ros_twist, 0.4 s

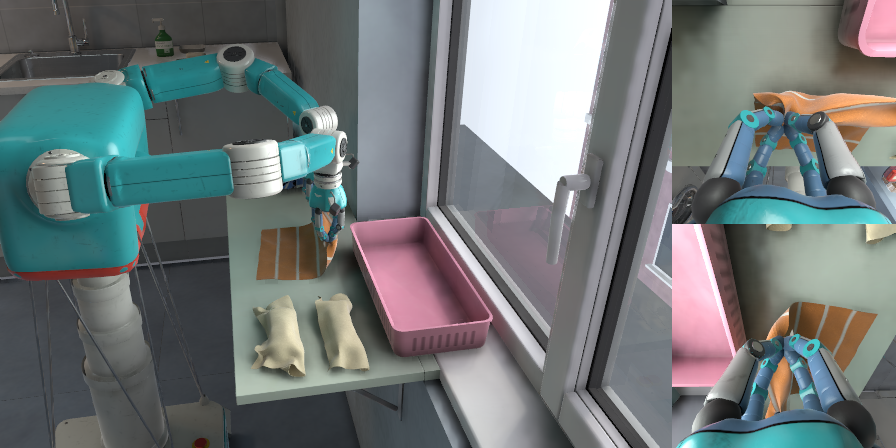R 527 -87 97, -1 -1 -100, -71 71 0, 2, tips 0 -6 124, 6 0 123, 0 8 124, -9 0 123. L 530 78 95, -2 0 -100, 71 -71 -2, 3, tips 0 8 122, 10 0 121, 0 -8 121, -7 0 122. Base. Camera 335 -1285 768, 15 87 -47, 98 -18 -1

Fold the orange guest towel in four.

right_twist: {linear: {x: 0.004, y: 0.001, z: -0.001}, angular: {x: 0.00, y: 0.00, z: 0.00}}
right_gripper: {position: 0.000}
right_thumb: {thumb_x: 0.000, thumb_y: 0.000, thumb_z: 0.000}
right_index: {index_x: 0.000, index_y: 0.000, index_z: 0.000}
right_middle: {middle_x: 0.000, middle_y: 0.000, middle_z: 0.000}
right_ring: {ring_x: 0.000, ring_y: 0.000, ring_z: 0.000}
left_twist: {linear: {x: 0.002, y: -0.002, z: 0.000}, angular: {x: 0.00, y: 0.00, z: 0.00}}
left_gripper: {position: 0.000}
left_thumb: {thumb_x: 0.000, thumb_y: 0.000, thumb_z: 0.000}
left_index: {index_x: 0.000, index_y: 0.000, index_z: 0.000}
left_middle: {middle_x: 0.000, middle_y: 0.000, middle_z: 0.000}
left_ring: {ring_x: 0.000, ring_y: 0.000, ring_z: 0.000}
cmd_vel: {linear: {x: 0.000, y: 0.000}, angular: {z: 0.000}}
